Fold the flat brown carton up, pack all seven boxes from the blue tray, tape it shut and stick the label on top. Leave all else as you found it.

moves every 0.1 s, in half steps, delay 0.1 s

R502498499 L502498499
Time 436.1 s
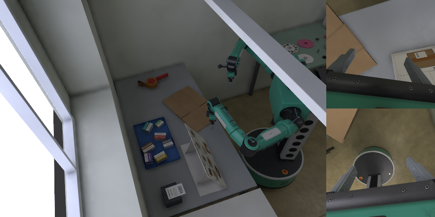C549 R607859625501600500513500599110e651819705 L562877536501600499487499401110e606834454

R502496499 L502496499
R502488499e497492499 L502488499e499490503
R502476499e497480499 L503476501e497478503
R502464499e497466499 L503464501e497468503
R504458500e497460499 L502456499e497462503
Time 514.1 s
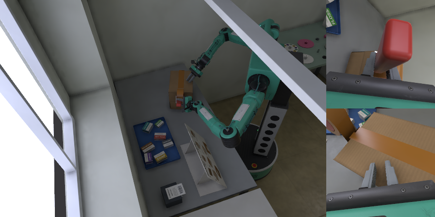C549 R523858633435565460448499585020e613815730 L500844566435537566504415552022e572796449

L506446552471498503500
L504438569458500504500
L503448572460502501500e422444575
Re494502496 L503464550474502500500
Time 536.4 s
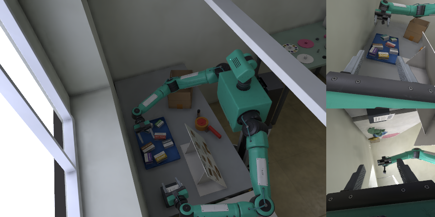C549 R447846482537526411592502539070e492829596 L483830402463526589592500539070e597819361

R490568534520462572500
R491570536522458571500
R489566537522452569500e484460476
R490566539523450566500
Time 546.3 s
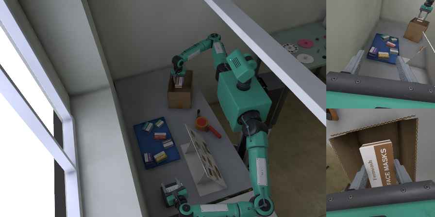C549 R505853626500600500401500513054e581794680 L483830402463526589592500539070e597819361

R505612481
R500624483
R499628487
R501624493
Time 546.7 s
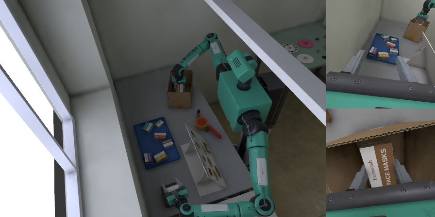C549 R505877622501600500401500512054e571794679 L483830402463526589592500539070e597819361

R501614497
R502602499
R503586501
R503568501500500500517
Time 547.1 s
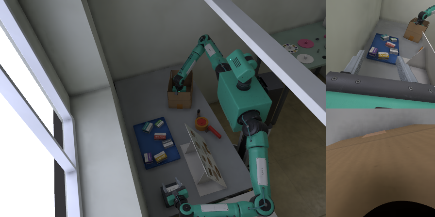C549 R506901622500600501401500512054e560797677 L483830402463526589592500539070e597819361

R500536500
R502512499
hold
hold
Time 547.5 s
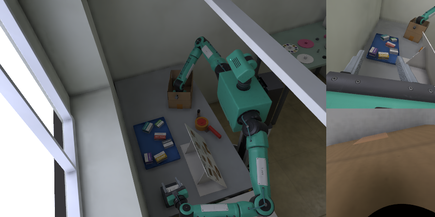C549 R506908622500600501401500512071e557798676 L483830402463526589592500539070e597819361

hold
hold
hold
R501454502
R501410502
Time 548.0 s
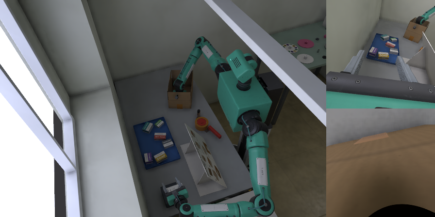C549 R505905622500600501401500512071e559797676 L483830402463526589592500539070e597819361

R503378501
R504370500e564488513 Le496504502
R504360500500500500500e560496510
R501358497e548502506
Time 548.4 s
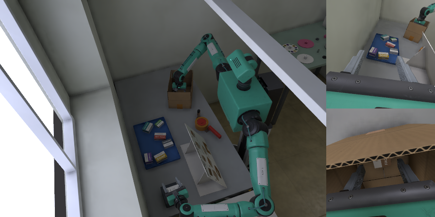C549 R505878622500600500401500512071e572794679 L483830402463526589592500539070e597819361

R498360490500502500500
R490370476500506500500
R477400443502516499500
R461432408502524499500
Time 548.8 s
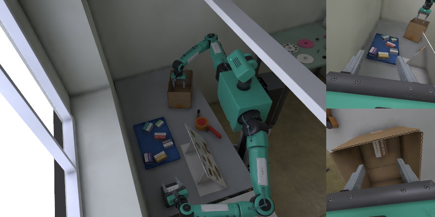C549 R503853616499600500402499518071e571794679 L483830402463526589592500539070e597819361

R448456383502528499500
R444474372499530498505
R441486366498532501500e340482429
R442492368498532501500e350480418
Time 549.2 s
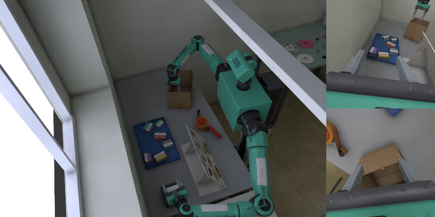C549 R490847590500600500408500538076e539791669 L483830402463526589592500539070e597819361

R442498368501532502500e359480408
R441504366501534502506
R441508366498534501500
R441512366498532501500
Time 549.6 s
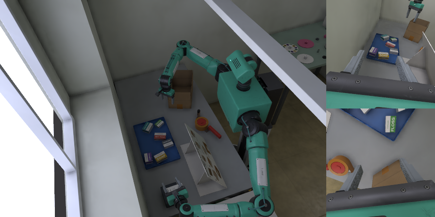C549 R478847562501600501419500559082e512788648 L483830402463526589592500539070e597820361

R443518370499532503500
R443522370499532503506
R442528373498532501500e430508371
R442534373498532501500
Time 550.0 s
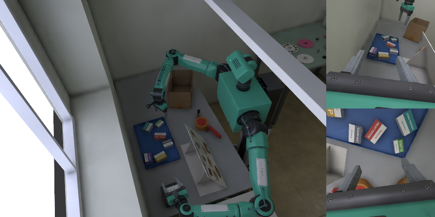C549 R465852535501600501435500576088e494790623 L483830402463526589592500539070e597820361

R443542374499532503500
R443550376499532503503
R443558381499532503500
R445566386499532503500e484542366
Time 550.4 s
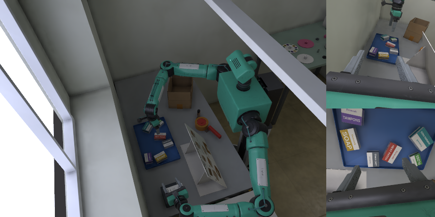C549 R453862509501600501454499589091e485796595 L483830402463526589592500539070e597820361

R451580395497532503500e494548369
R454592402497532503500e505558369
R459610415499534503500e518572374
R465610434499530503500e525572386
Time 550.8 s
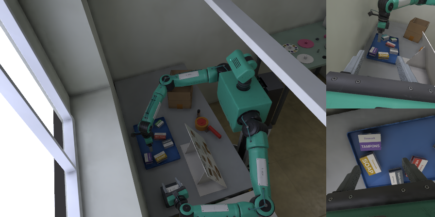C549 R443881487501600501476499597091e486807568 L483830402463526589592500539070e597819361

R479574465499518503500e522548431
R493530492e510522472
R497502508e502506495
R499498509498500501500e501504497
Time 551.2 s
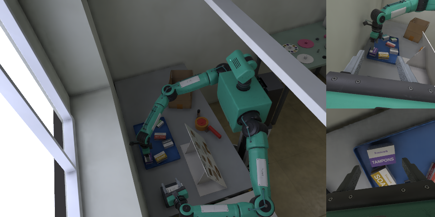C549 R441891483500600501484499599091e488812560 L483830402463526589592500539070e597819361

R500498504e502504495
Re501502493
hold
R502504504
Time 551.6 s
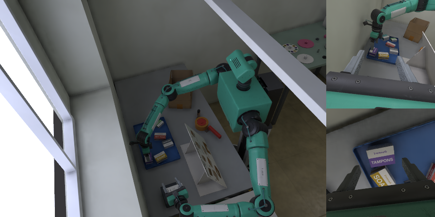C549 R440891483500600500484500599091e488812560 L483830402463526589592500539070e597819361

R501532502
R501562502500498500500
R502576499
R500566500
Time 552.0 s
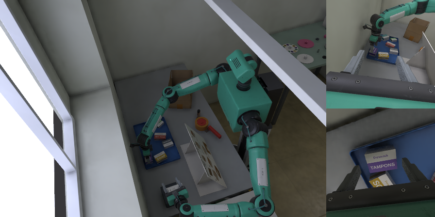C549 R440902483500600501483500599091e490819556 L483830402463526589592500539070e597819361

R503538501
hold
hold
R502498504500498500474
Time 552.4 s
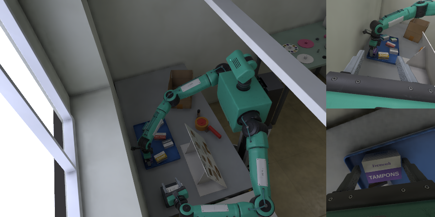C549 R440907483500600501483500599091e491822555 L483830402463526589592500539070e597819361

hold
R501498502500500500500
hold
hold
hold
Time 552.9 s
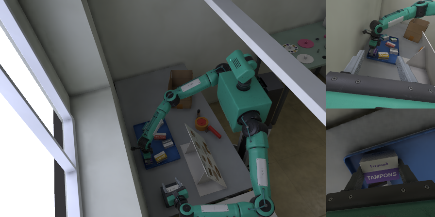C549 R440907483500600501482499598068e492822555 L483830402463526589592500539070e597819361

hold
R503496503
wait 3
R505454507498498501500e486470514
R508410514500496500500
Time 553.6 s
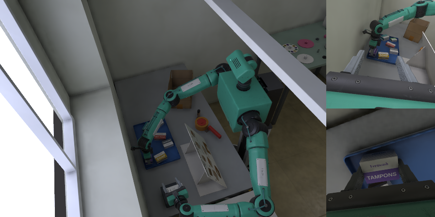C549 R440904483500600500482500598068e490820556 L483830402463526589592500539070e597819361

R513382532500490500500
R522382549500482500500
R529386570500476500500e478436595
R535392587499474498500e485438606
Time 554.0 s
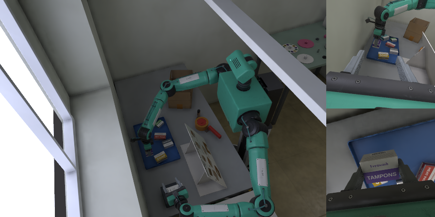C549 R444881491499600500471500596068e485806574 L483830402463526589592500539070e597819361

R541406602501474497500e495442616
R547416610501472497500
R550426618502472499500
R551436622501472497500
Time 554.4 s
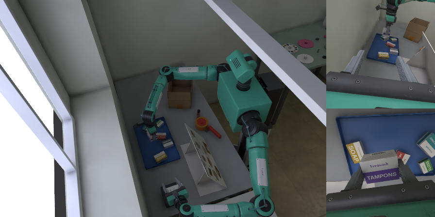C549 R453863513499600500453500588068e486795599 L483830402463526589592500539070e597819361

R553446625501472497500e533470623 Le494506502
R552452628501472497500e543470621
R554458629502474499500e551478622
R555462631501474497500e562486620 Le492500501
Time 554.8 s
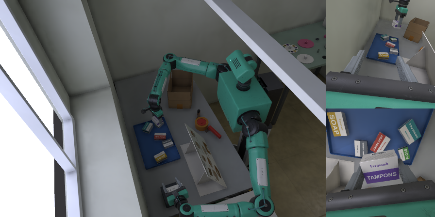C549 R464853538500600500437500577068e495790625 L483830402463526589592500539070e597819361

R556468633499472498500e575486621
R556476633499472498500
R554476633502472499500
R557480635502472499500
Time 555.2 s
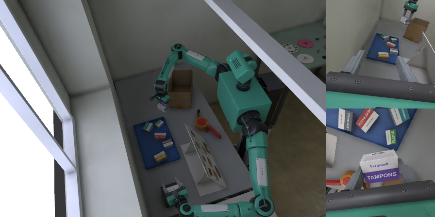C549 R475847564499600500423500563068e513788650 L483830402463526589592500539070e597820361

R557486635501472497500
R557488635501474497500
R556492633500474500500e632508580
R555496631500472500500
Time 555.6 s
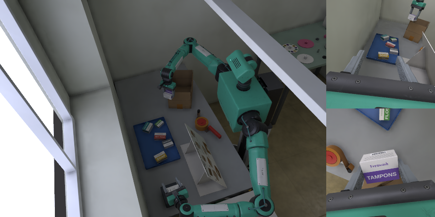C549 R487845592500600500412500547068e539791669 L483830402463526589592500539070e597820361

R555500631502472499500
R555504631501474497500
R554510629499474498500
R553516630500472500500e637518518
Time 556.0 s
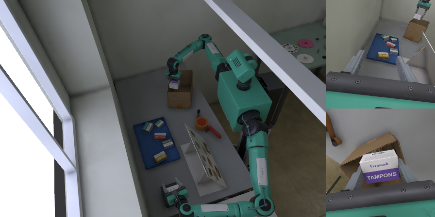C549 R498846619500600499404500529068e569794678 L483830402463526589592500539070e597819361

R552526628500472500500e631520509
R549530616500474500500
R532522573502484499500
R514508529
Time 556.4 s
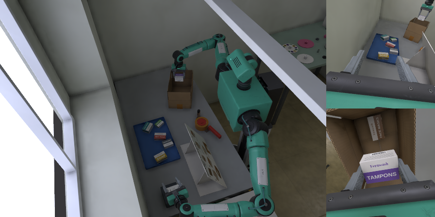C549 R508851642500600499401500513068e593797679 L483830403463526589592500539070e597819361

hold
hold
hold
hold
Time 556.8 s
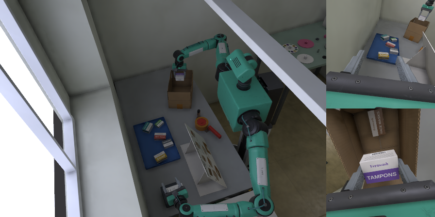C549 R508851642501600500401500512068e593797679 L483830402463526589592500539070e597819361

hold
R504498498
hold
hold
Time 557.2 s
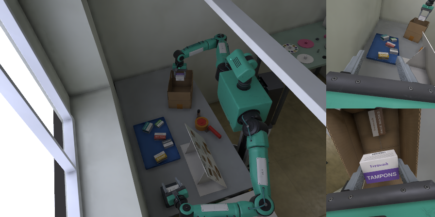C549 R508851642500600500401500512068e593797679 L483830402463526589592500539070e597819361

hold
R501544497
R500592496
R500620496e479492502
R501622497499500503500e471500499
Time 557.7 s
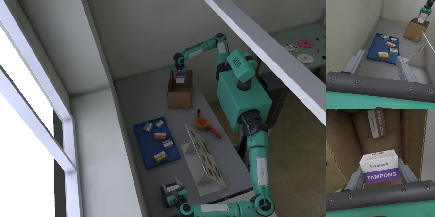C549 R508863641501600501401501512068e590795679 L483830402463526589592500539070e597819361

R502624499e463500500
R502620499e450496499
R502612499e441496498
R502600499500500500500e440500496
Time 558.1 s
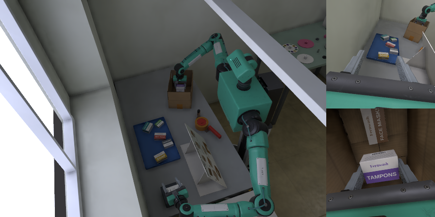C549 R508889641500600501401500512068e581795680 L483830402463526589592500539070e597819361

R503582501
R503564501500500500517
R502534499
R502510499
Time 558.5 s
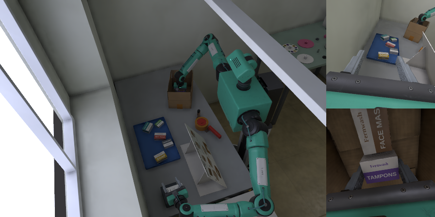C549 R508906641500600501401500512079e572795679 L483830402463526589592500539070e597819361

hold
hold
hold
hold
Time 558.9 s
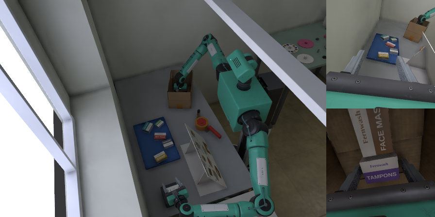C549 R508906641500600501401500512085e572795679 L483830402463526589592500539070e597819361

hold
hold
R500500500
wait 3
R502454499
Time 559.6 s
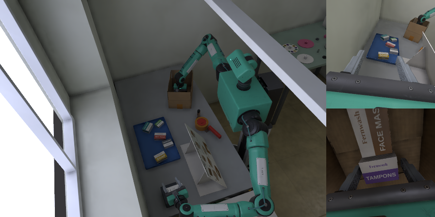C549 R508906641500600501401500512085e571795679 L483830402463526589592500539070e597819361

R502410499
R503378501e573500505
R503370501e569504504
R502360499e556506501
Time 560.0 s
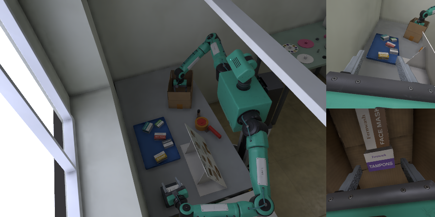C549 R508888641500600500401500512085e585795680 L483830402463526589592500539070e597819361

R501356497e543508500
R497360488500504500500e517506500
R490376470500512500500e485508500
R476402434502524499500
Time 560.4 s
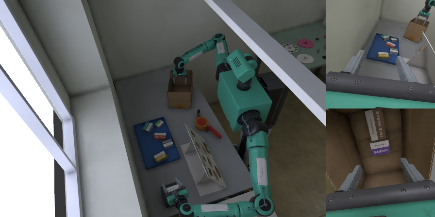C549 R507860639500600500401500515085e590797679 L483830402463526589592500539070e597820361

R462432401502536499500
R453464379500542500500
R449480370500544500500
R450492365500546500500
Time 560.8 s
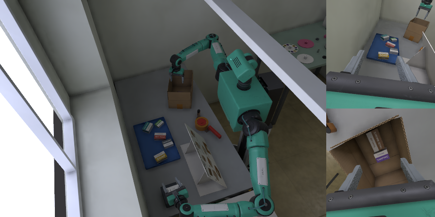C549 R498847618500600501408500539085e565793678 L483830402463526589592500539070e597819361

R449502363500548500496
R450512365498546501500
R450518367499546503500e357486424
R448526368499548503500
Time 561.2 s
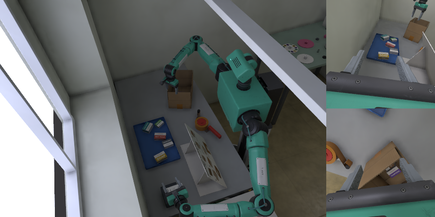C549 R487849590501600501426500567081e533790666 L483830402463526589592500539070e597819361

R447534368499548503500
R450546371498546501500
R452556377498546501496
R453568383498546501500e411524392
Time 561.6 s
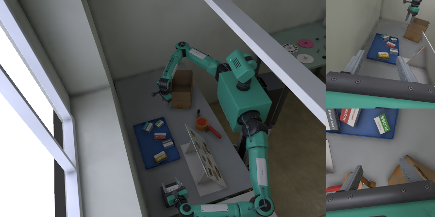C549 R475857563501600501452499588081e508792645 L483830402463526589592500539070e597819361

R456578391499546503500
R459590400499546503500
R465606413499546503500
R469620428499548503500e467568412
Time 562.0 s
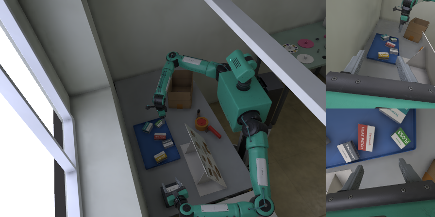C549 R466874540501600501483499598077e494801623 L483830402463526589592500539070e597819361

R476620445497544503500e479568427
R486578471497528503500e492546458
Re498522484
R498500505
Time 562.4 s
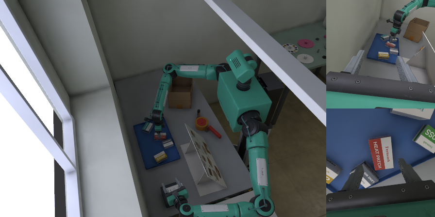C549 R462894530500600501508499600077e491810613 L483830402463526589592500539070e597819361

hold
R500500504500500500500
hold
R500518504
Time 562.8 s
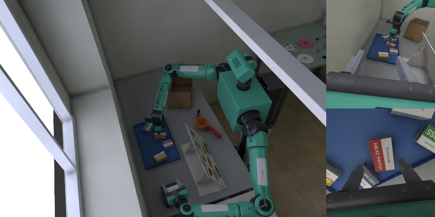C549 R462894530500600500508500600077e491810613 L483830402463526589592500539070e597819361

R500548506
R502568506
R502570504e502534484
R501552502
